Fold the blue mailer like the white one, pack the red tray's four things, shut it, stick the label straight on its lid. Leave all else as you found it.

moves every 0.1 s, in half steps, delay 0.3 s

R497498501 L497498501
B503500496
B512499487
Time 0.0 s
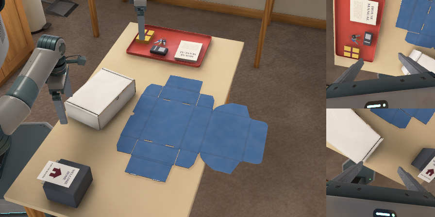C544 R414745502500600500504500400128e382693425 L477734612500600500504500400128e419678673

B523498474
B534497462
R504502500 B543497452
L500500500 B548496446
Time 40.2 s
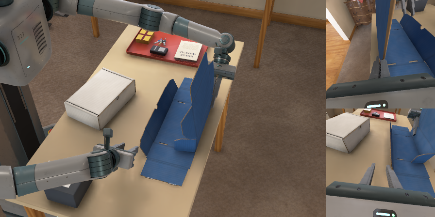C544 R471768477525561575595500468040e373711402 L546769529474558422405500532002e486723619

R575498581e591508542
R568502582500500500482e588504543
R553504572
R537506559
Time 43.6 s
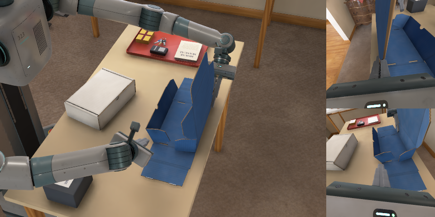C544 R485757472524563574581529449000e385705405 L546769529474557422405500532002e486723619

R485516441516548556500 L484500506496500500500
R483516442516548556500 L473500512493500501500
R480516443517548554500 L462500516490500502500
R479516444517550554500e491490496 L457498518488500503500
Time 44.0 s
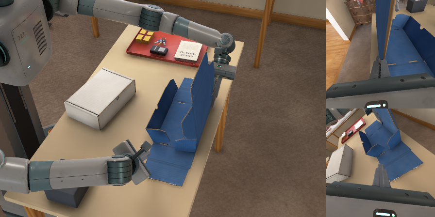C544 R485759461523564573552556435000e385702405 L546769529474557422405500532002e486723619

R480516443517550554500 L456498519487500505500
R480520447517548554500 L458498516484500506500
R488536468513534539500 L467500514
R496552494
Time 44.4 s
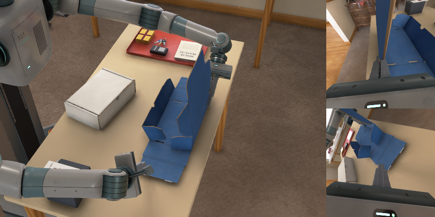C544 R482762451523564573514572432000e383702404 L542769531474555421405500531002e485726627

R506554520
R511546538
R515526549
R516508556e526500510 L495508502496500505500
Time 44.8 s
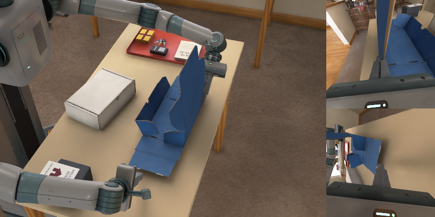C544 R480767445524564573482577439000e382702403 L537768533473551418405501532002e483730634

R516470556 L496510498505500513500
R514436551 L500512496513500524500
R514412551 L502512495523500532500
R515406553 L503512493524500535500
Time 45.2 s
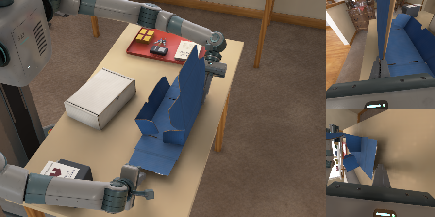C544 R482774451524564573481577439000e385705405 L537768533473551418405500532002e483730635

R517408563 L501508494519500526500
R522414572e527456512
R524424583 L496504498505498504500
R527436591 L496502498
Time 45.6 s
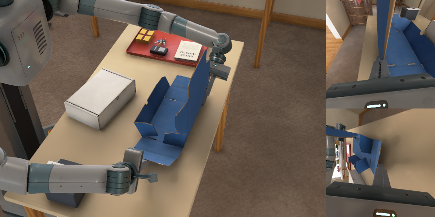C544 R485763459524564573481577439000e386699405 L537769533464555424407483532002e486725623

R529452599
R530464597
R521478575e543484522
R511488544
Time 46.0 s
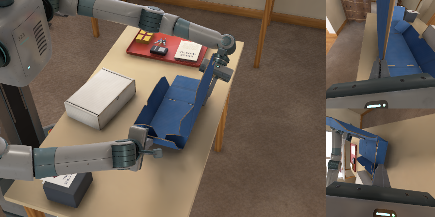C544 R489750471524564573481577439000e390693407 L538770532460556427408476532002e486723616

hold
hold
L496502498
hold
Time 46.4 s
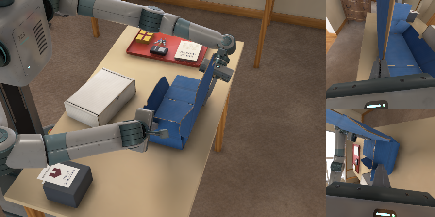C544 R493746483524564573481576439000e396689410 L538770532460556427408475532002e487723616

R497498503500502500500 L496502498499498497500
R489504506499516502500 L496502500497498492500
R480508511499532502514 L494502499496498485500
R471512515500544500500 L493502501492498479500
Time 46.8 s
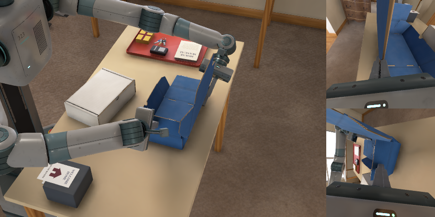C544 R493746484524564573481577439000e396689410 L538770532460556427408476532002e486722616

R468512518500550500514 L493502501493498477500
R465514519501550498500e453440487 L493502501493498481500
R467512520501548498513
R472510518501540498500
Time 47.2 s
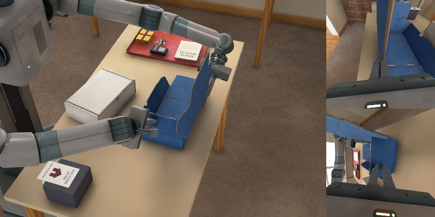C544 R490748485535565568470576442027e391687407 L537769532464557426407483532002e486724621

R478504514502530501500
R484504510502522501500e523404537
R484502510502518501500e530408545
R477508522503512503500e511470514
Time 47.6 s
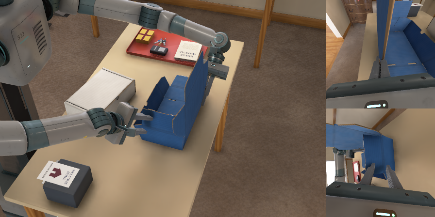C544 R485750488552564556457577452041e385675406 L537769532468557425406490532002e485726627

R477506516501514503514e482554476
R479508512499522502500e463622450
R482506505497534501500e466636454
R481508509497542501511e487622474
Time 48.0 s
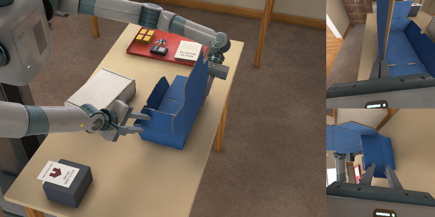C544 R483751490556564552453577457042e387661412 L536769532468557425406490533002e485726627

R480508515497548503500
R477510522497550503508
R475512526498552505500e560564518
R477512531498552505509e581574530
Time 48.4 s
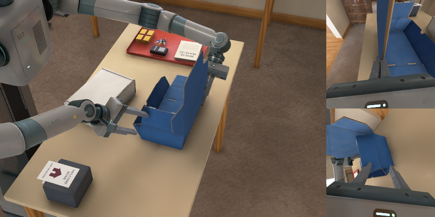C544 R479753491563566541444575465066e382680405 L536769532467558425406489533002e485726627

R484514535498552505500e597582542
R499512535499542502505e594588549
R521508527501526498500e565580536
R540504514501504494500e523568517
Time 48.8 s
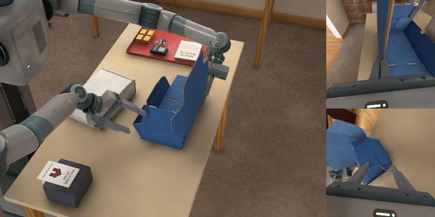C544 R476755495570569521434573481084e389691406 L536769532467558425406489533002e485726627

R554500498502484492500e482554496
R553502489500474496496e468534488
R541506488497470507500
R525512494493474521491
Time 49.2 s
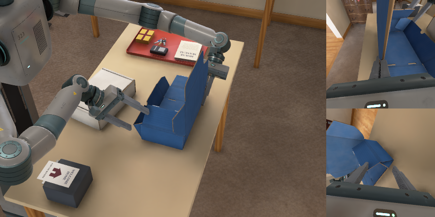C544 R479756498573568511433574490089e400704412 L537769532468557425406489532002e485726627

R514516498489482534500
R506516501487488543494
R503518503485492548500
R501518503484492550494
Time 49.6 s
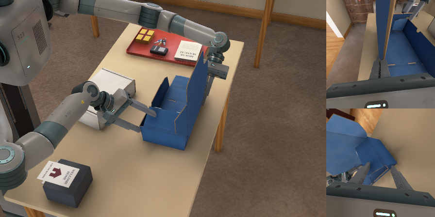C544 R485757496567571520432570479077e396706410 L537769532469557424405490531002e485726628

R498518504481494551500
R497516503482492549494 L495502498499500497500
R495514502481490546500 L494502499497502492500
R493514501484482541495e562470552 L494502499497502488500e496502518
